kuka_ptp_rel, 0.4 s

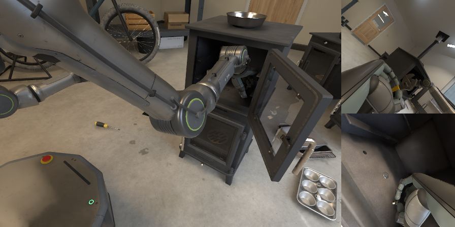R joints 34 22 69 8 -58 -16, 813 -438 516, 15 -38 -91, 97 23 7, 0, tips 13 43 128, 28 65 129, 7 52 82, -12 49 74, -26 49 66. L joints 6 -6 91 87 -51 -5, 581 -13 599, 0 -100 0, -98 0 -18, 4, tips 21 -38 129, 22 -67 130, 8 -53 74, -12 -52 66, -26 -50 60. Torso joints 462. Camera 56 -580 921, 66 46 -59, 59 -81 3

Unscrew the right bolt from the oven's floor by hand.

R: PTP_REL {A1 -0.01, A2 -0.01, A3 0.07, A4 -0.01, A5 -0.04, A6 0.01}
R: GRIP(2.8)
R: SET_thumb({thumb_x -7.5, thumb_y -11.8, thumb_z 4.0})
R: SET_index({index_x 7.8, index_y 9.7, index_z 3.6})
L: GRIP(0.0)
